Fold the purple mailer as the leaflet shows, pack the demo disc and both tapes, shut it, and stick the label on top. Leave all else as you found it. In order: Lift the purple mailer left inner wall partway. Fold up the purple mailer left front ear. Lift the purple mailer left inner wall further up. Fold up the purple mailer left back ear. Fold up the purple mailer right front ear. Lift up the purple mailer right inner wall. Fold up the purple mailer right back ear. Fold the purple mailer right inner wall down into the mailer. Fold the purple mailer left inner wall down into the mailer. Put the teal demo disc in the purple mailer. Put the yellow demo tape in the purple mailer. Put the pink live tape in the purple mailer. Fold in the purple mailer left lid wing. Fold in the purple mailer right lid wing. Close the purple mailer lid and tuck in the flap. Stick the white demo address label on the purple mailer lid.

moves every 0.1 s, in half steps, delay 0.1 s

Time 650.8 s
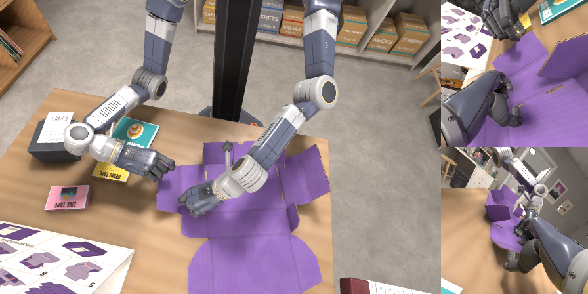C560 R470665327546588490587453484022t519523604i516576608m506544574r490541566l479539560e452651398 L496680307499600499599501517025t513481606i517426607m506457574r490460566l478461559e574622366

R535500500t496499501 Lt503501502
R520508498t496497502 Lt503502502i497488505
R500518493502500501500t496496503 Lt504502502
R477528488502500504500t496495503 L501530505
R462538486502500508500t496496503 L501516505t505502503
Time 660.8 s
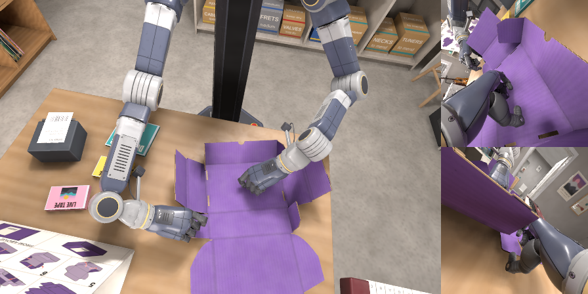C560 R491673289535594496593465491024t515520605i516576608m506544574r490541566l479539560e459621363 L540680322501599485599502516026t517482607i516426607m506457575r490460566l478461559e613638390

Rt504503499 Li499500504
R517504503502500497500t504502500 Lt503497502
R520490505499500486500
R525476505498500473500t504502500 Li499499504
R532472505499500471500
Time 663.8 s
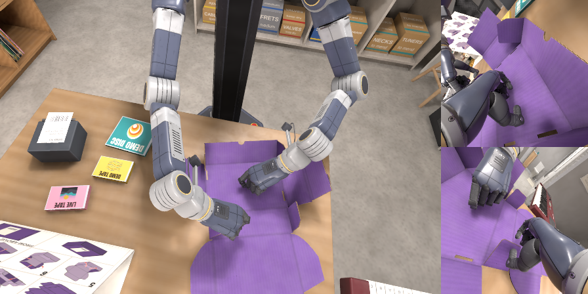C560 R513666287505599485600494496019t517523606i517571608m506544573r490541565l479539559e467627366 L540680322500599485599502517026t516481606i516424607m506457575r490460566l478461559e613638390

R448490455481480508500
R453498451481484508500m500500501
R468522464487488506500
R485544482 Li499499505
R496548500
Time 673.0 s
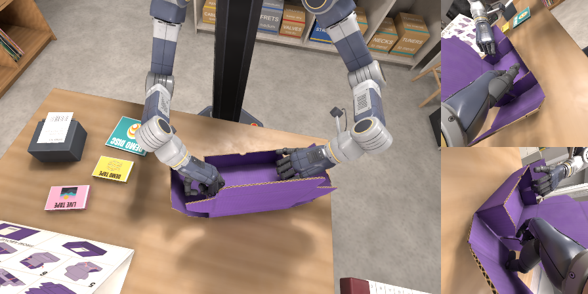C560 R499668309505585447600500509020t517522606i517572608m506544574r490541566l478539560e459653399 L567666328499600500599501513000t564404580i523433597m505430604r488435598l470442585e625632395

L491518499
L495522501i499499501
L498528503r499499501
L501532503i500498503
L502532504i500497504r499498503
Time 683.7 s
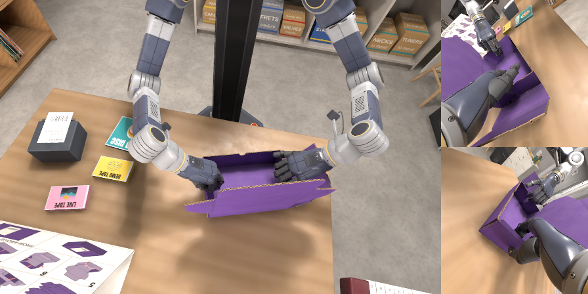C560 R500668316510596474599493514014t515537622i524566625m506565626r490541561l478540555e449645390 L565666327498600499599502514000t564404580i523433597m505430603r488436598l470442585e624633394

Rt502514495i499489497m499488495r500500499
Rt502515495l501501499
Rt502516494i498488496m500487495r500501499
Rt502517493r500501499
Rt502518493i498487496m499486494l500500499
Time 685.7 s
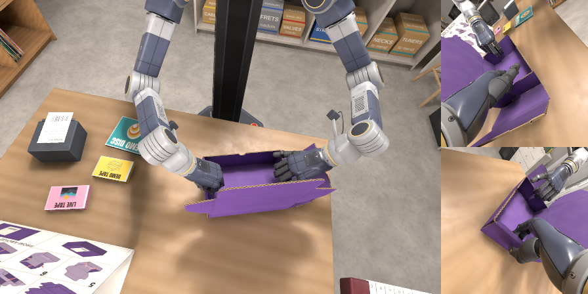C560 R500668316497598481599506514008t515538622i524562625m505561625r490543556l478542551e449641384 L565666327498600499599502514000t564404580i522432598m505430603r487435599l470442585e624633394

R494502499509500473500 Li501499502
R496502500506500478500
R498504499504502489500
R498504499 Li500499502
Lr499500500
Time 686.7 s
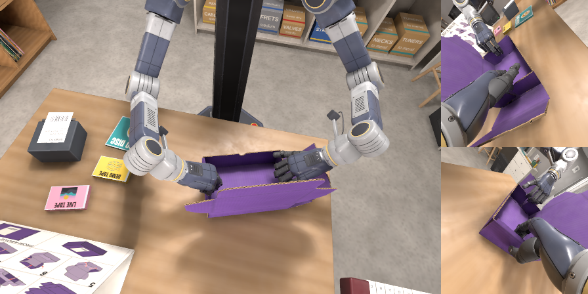C560 R500668316512599490598489514008t515538623i524561625m506561625r490544556l478542551e450641383 L565666327498600499599502514000t564404580i523432598m505430603r487435598l470442585e624633394

R503506499510500499500t502510496i499495498m500494497
R503510499510500503500t502510497i499496499
R503516499508500507500t501510497i499497499m500495498
R501520498508500510500t501509497m500496498
R501526498508500510500i500498499
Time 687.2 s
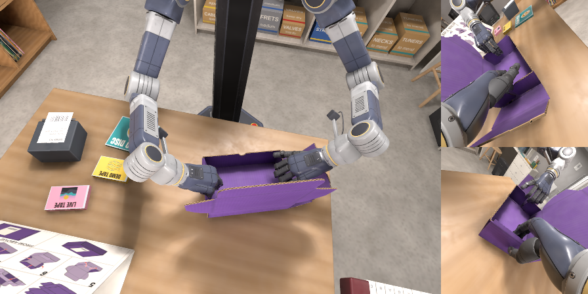C560 R501668316510599496599491514009t515536623i523561625m507560625r490544554l478542551e450638380 L565666327498600499599502514000t564404580i523432598m505430603r487435598l470442585e624633394

R501530498510502511500i500496499m499495498e500490488 Li500500502
R500530500509502508500i500497499
Rt501509497
hold
Li500498503
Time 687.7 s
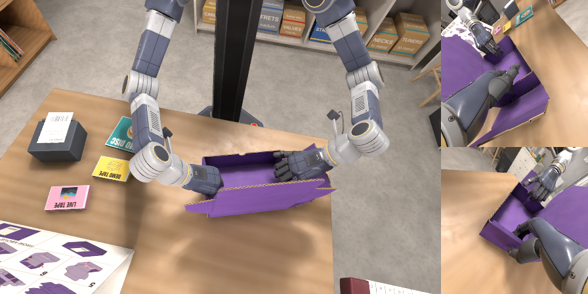C560 R501668316504600497599496514008t516536623i523559624m506559624r490543553l478542551e450637379 L565666327498600500599502514000t564404580i522433598m505430603r487435598l470442585e624633394

Lr501500501
hold
Li501498503
R499526502499500506500t502519493i499493498m500492497r499500504l501499501
R500522504487500511500t504530486i498487495m500487493
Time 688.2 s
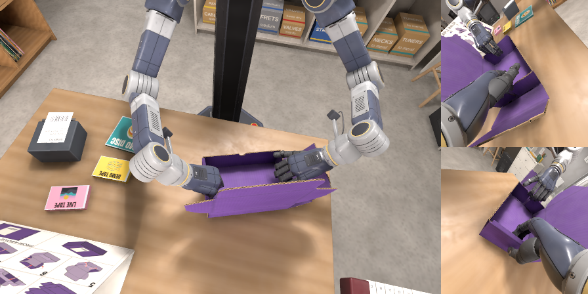C560 R501668315503600496599497514008t516536623i523559624m506559624r490543553l478542551e449637379 L565666327498600500599502514000t564404580i522433598m505430603r488435599l470442585e624633394

R501516505480500514500t503531485m499486493r500500503l501500500 Lr499500500
R505508508476500513500i498488495 Li500498503
R503504507479500504500 Lr499499500
R498502503490500489500
R495500501497500477500r500500499 Li500498503r500499500
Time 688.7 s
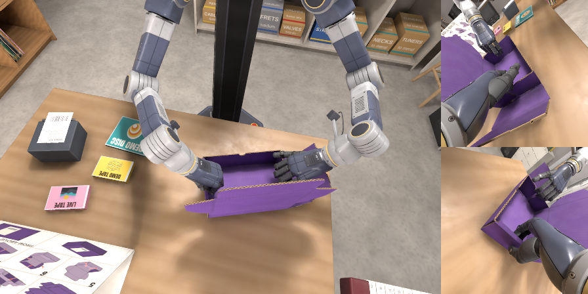C560 R500669316496597476599508514003t515539622i522557623m505557624r490543556l478542551e448643386 L565666327498600500599502514000t564404580i523433598m505430603r487435598l470442585e624633394

R493500500500500472500m500486492
R497500501504500486500
R503502499505500508500t504525488i499488495m501486492
R507502500504500521500t505527487i498487495m502485492
R509504501504502528500t504528486m501485491
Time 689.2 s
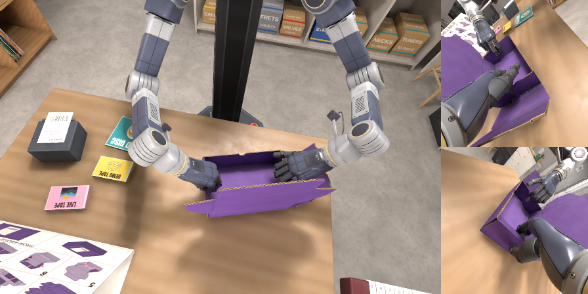C560 R500669316504598479599499514003t516540622i523558624m505558624r490543556l478542551e448642386 L565666327498600500599502514000t564404580i523433598m505430603r487435598l470442585e624633394

R506504501505500515500m499485492 Li500498503
R502504501508500491500m498486493
R497502501510500476500
R495502501509500473500
R497502501506500478500 Lr500501500
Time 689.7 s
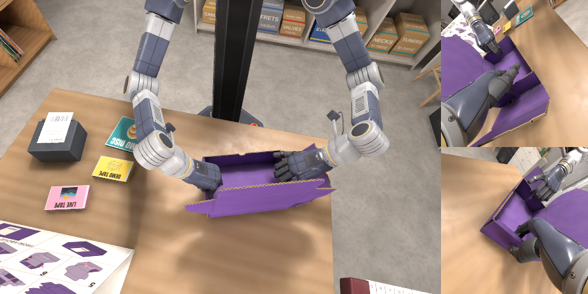C560 R500668315505599485599497514003t516539623i522557624m508557624r490543556l478542551e449641384 L565666327498600500599502514000t564404580i523432598m505430603r488435598l470442585e624633394

R497502501
hold
hold
hold
R500502500507500497500t504526487i500490495m498488493 Lr500499501
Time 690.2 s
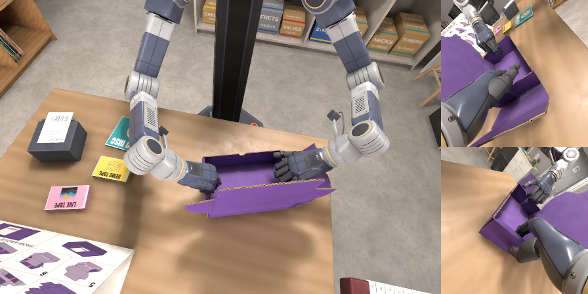C560 R500668315511598487599490514003t516539623i522557624m508557624r490544556l478542551e449642385 L565666327498600500599502514000t564404580i523432598m505430603r488436598l470442585e624633394

R502500501510500494500t503521491i500493497m498490495
R502500501510500494500t502517494i500495498m498492496
R502502501512500496500t502515495i499497499m498494497
R503506499511502502500t502513495i500498499m499495497
R503512499509502505500t502512495m500496497
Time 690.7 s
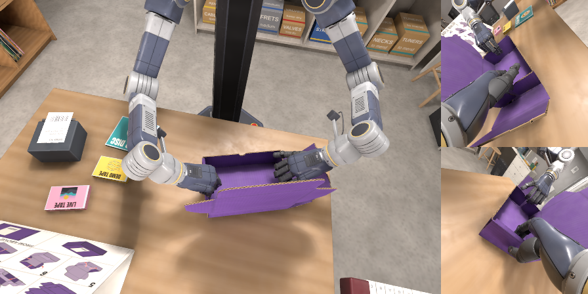C560 R500668316513599494598488514005t515537624i523557624m506557624r490544555l478542551e449639382 L565666327498600500599502514000t564404580i523432598m505430603r488435598l470442585e624633394

R503516499508500507500t502511496i500499500m500497498
R503522499508500510500
R501526498510502511500t503510497i499500500m500498499 Li500499502
R501530498510502511500t501510497i500499500
R501530498509500508500
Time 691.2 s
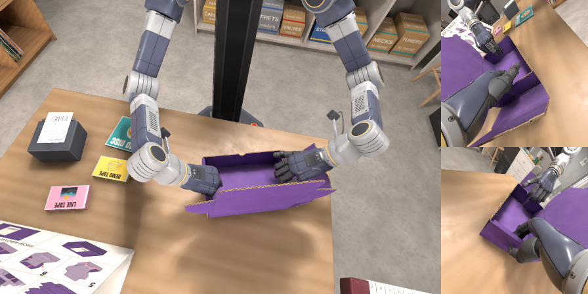C560 R501668316505600497599495514006t515536623i522557624m506557624r490543554l478542551e450637379 L565666327498600499599502514000t564404580i522432598m505430603r488435598l470442585e624633394

R500528500t501509497
Ri500500499 Li501499502
hold
hold
hold
R498518499507502500500t500507498m500499499 L509468505
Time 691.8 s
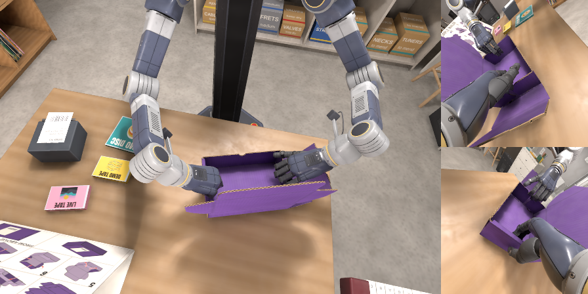C560 R501669316504600497599497515006t515536623i523557623m506556624r490543553l478542551e450637379 L565666327498600499599502514000t564404580i522432598m505430603r488435598l470442585e624633394

R497510501508502498500t500502499m500499500r500500501 L522426506501500498500i501500501e524468491
R497504501508502495500t500499500i500501500m500501500r500500501 L537406504498492503500i500501499e534464502
R497496501t500498500i500502500m500502500r500500499 L550410506498484508500i499501498r500500499
R496496502505502496500t500497500i500504500m500504500r500500499 L560420508498480511500
R498490503503502499500t500496500i500505500m500504500 L570436512498478511500
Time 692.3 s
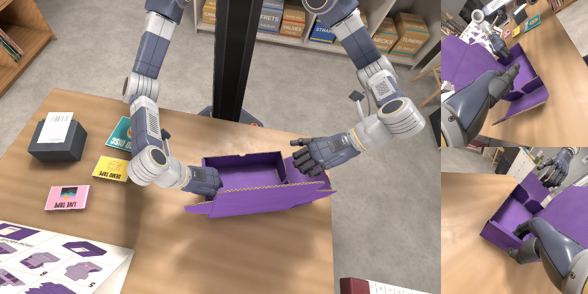C560 R500668315507600500599493514011t515533624i523560623m506559624r490543554l478542551e450637378 L576645328494600498597506524000t564404580i522432598m505430603r488435598l470442585e631627396

R502460504501500505500t500492500i500508501m500509501r500499503l501498502e493480484 L578466518498478511500
R511432502498500511500t500494501i501505502m500507501r500497508l501498505 L584494522498480508500
R537440501499500509500t500489501i501510502m500512501r500498509l500499504 L591518527499482506500e514518562
R563466500500500504500i501508501r499500505l500499502 L586528528498482503500
R564500499i500507500r499500502l500500502 L553520517
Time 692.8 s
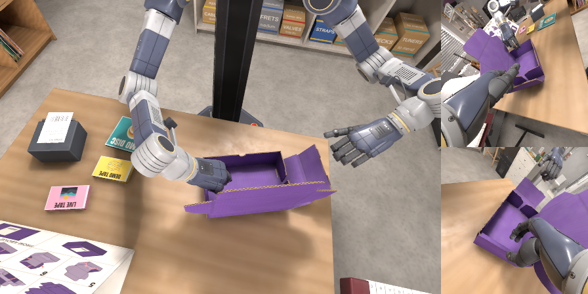C560 R508656315501600500599499513036t515521625i524572625m507573625r490541562l478540555e452632373 L599644333487599494590514541000t564404580i522432598m505430603r488435598l470442585e636631412

R549528499r500500502 L518506506500496500500
R525552501500500500500r500500502l500500502
R506564501r500500502l500500502
R498568503r500500502
R498564503l501500501
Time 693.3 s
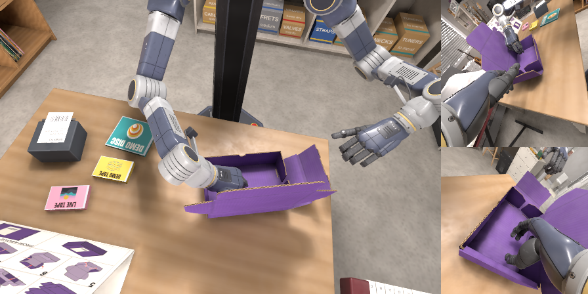C560 R515670315500600500599500513041t515519625i524575625m507575625r490541565l478540558e456635374 L602645334487599494589514543000t564404580i522432598m505430603r488435598l470442585e636632413

R499546502r500499501l501500501
R499530502
R496524502
R496532502
R496534502
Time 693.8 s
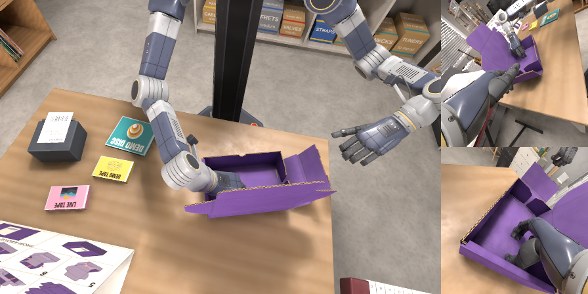C560 R515675315500600499599500513042t516518624i524575625m507575625r490540566l479539559e457637375 L602644334487599494589514543000t564404580i522432598m505430603r488435598l470442585e636631413

R496534502t499501500
Rm500501501
Rt498502500i500501501
hold
Rt499506500i500499500m500498500
Rt500511499i499497500m500496499r500500497l500500497
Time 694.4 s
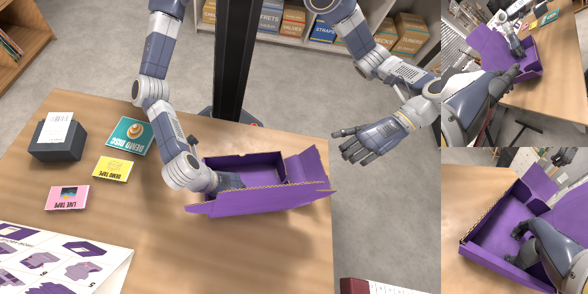C560 R515675315500600499599500513042t516517624i524574625m507574625r490540566l479539559e457637375 L602645334487599494589514543000t564404580i522432598m505430603r488435598l470442585e636632413

Ri499496500 L498500496
Rr500500497
Rt500509499i500497500m499500500r500500497l501501498
Rt499507500m500502501l501501498
Rt499505500i500498500r500501497l500501498
Rm500502500r500501499 Lt502502501i500499503
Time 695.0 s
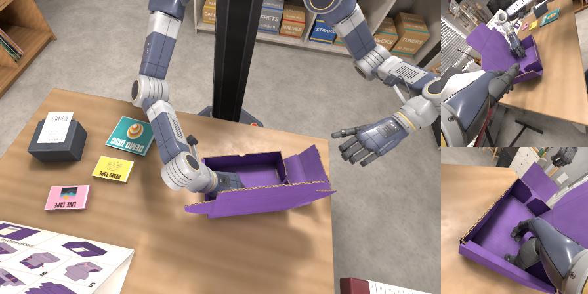C560 R515675315500600500599500513040t516518624i524575625m506572625r490540560l479541555e457637375 L601645334487599494589514543000t564404580i522432598m505430603r488435598l470442585e636631413

Rr500501499 Lt512522514i500494515m500497505r500503499l500501499
Rm500501500r500501500 Lt506553533i501479526m501486515r500513491l501505496
Rl500499501 Lt478580541i501467521m501473519r501520480l504513489
Lt443585528i501471509m501472514r503520474l506516482
Lt447556512i501485500m501482506r502512479l508513482
